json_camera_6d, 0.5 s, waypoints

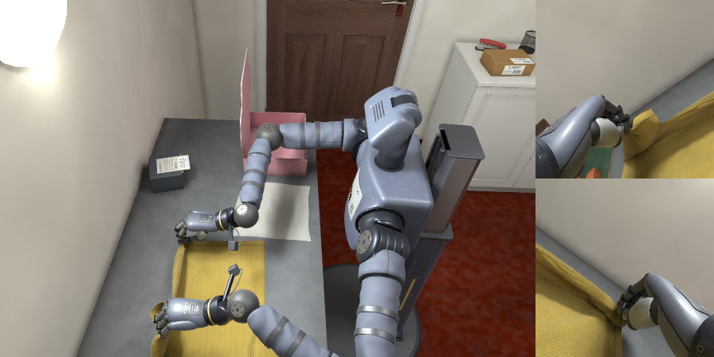R -257 190 1269, -55 58 60, -83 -41 -37, 0, tips 15 42 123, 21 54 126, 4 54 125, -12 49 122, -28 51 110. L -242 354 1018, -50 61 61, 86 37 34, 0, tips 14 -53 119, 23 -55 125, 3 -54 123, -12 -51 122, -28 -54 109. Base. Camera 1879, 1 -71 -70
{"right": {"position": [-0.257, 0.190, 1.269], "rotation": [-0.027, 0.701, -0.712, -0.835, -0.407, -0.370], "gripper": 0.000, "thumb": [0.015, 0.042, 0.123], "index": [0.021, 0.054, 0.126], "middle": [0.004, 0.054, 0.125], "ring": [-0.012, 0.049, 0.122], "little": [-0.028, 0.051, 0.110]}, "left": {"position": [-0.242, 0.354, 1.018], "rotation": [0.024, -0.700, 0.714, 0.864, 0.373, 0.337], "gripper": 0.000, "thumb": [0.014, -0.053, 0.119], "index": [0.023, -0.055, 0.125], "middle": [0.003, -0.054, 0.123], "ring": [-0.012, -0.051, 0.122], "little": [-0.028, -0.054, 0.109]}, "base": [0.000, 0.000, 0.000]}

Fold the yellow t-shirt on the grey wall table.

{"right": {"position": [-0.247, 0.194, 1.272], "rotation": [-0.027, 0.701, -0.712, -0.823, -0.420, -0.382], "gripper": 0.000, "thumb": [0.017, 0.054, 0.118], "index": [0.020, 0.045, 0.122], "middle": [0.004, 0.051, 0.124], "ring": [-0.012, 0.050, 0.122], "little": [-0.028, 0.051, 0.110]}, "left": {"position": [-0.207, 0.365, 1.029], "rotation": [0.030, -0.701, 0.713, 0.834, 0.411, 0.368], "gripper": 0.000, "thumb": [0.020, -0.079, 0.102], "index": [0.019, -0.036, 0.115], "middle": [0.005, -0.044, 0.119], "ring": [-0.012, -0.050, 0.122], "little": [-0.028, -0.053, 0.109]}, "base": [0.000, 0.000, 0.000]}
